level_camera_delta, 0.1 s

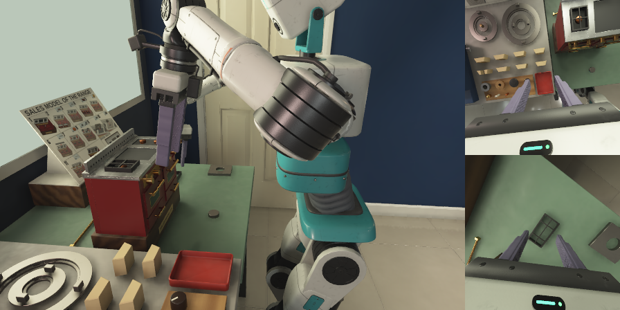R -254 518 1164, -15 99 2, 93 13 35, 72. L -130 228 569, -19 98 2, 11 0 99, 63. Base. Camera 592, 0 38 92, 100 1 0

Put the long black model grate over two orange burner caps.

R495503500496530491500 L500500500 B500500500
